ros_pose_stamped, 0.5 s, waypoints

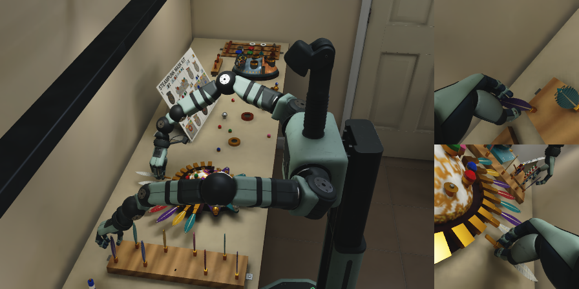R 582 -209 60, -2 4 -100, 32 95 3, 4, tips 12 29 105, 19 45 106, 5 46 105, -9 36 47. L 686 193 126, 0 -1 -100, -99 16 0, 22, tips 12 -22 104, 17 -57 105, 3 -57 105, -11 -56 102. Base. Camera 314 1204 1249, 3 -81 -59, -100 -2 -1
right_pose: {position: {x: 0.5824, y: -0.2087, z: 0.0600}, orientation: {x: -0.162, y: -0.987, z: -0.019, w: 0.014}}
right_gripper: {position: 0.0039}
right_thumb: {thumb_x: 0.0123, thumb_y: 0.0291, thumb_z: 0.1050}
right_index: {index_x: 0.0192, index_y: 0.0448, index_z: 0.1059}
right_middle: {middle_x: 0.0053, middle_y: 0.0464, middle_z: 0.1051}
right_ring: {ring_x: -0.0087, ring_y: 0.0364, ring_z: 0.0470}
left_pose: {position: {x: 0.6855, y: 0.1935, z: 0.1262}, orientation: {x: 0.650, y: -0.760, z: 0.002, w: 0.002}}
left_gripper: {position: 0.0223}
left_thumb: {thumb_x: 0.0122, thumb_y: -0.0218, thumb_z: 0.1044}
left_index: {index_x: 0.0174, index_y: -0.0566, index_z: 0.1054}
left_middle: {middle_x: 0.0030, middle_y: -0.0566, middle_z: 0.1052}
left_ring: {ring_x: -0.0105, ring_y: -0.0563, ring_z: 0.1022}
base: {forward: 0.0000, left: 0.0000, turn_left: 0.000}

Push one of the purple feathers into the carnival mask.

right_pose: {position: {x: 0.5704, y: -0.2048, z: 0.0609}, orientation: {x: -0.174, y: -0.984, z: -0.019, w: 0.013}}
right_gripper: {position: 0.0000}
right_thumb: {thumb_x: 0.0164, thumb_y: 0.0475, thumb_z: 0.0986}
right_index: {index_x: 0.0175, index_y: 0.0344, index_z: 0.1022}
right_middle: {middle_x: 0.0044, middle_y: 0.0394, middle_z: 0.1016}
right_ring: {ring_x: -0.0087, ring_y: 0.0365, ring_z: 0.0470}
left_pose: {position: {x: 0.6862, y: 0.1960, z: 0.1250}, orientation: {x: 0.650, y: -0.760, z: 0.002, w: 0.003}}
left_gripper: {position: 0.0063}
left_thumb: {thumb_x: 0.0123, thumb_y: -0.0297, thumb_z: 0.1044}
left_index: {index_x: 0.0174, index_y: -0.0473, index_z: 0.1054}
left_middle: {middle_x: 0.0030, middle_y: -0.0473, middle_z: 0.1053}
left_ring: {ring_x: -0.0105, ring_y: -0.0470, ring_z: 0.1023}
base: {forward: -0.0001, left: -0.0001, turn_left: 0.000}
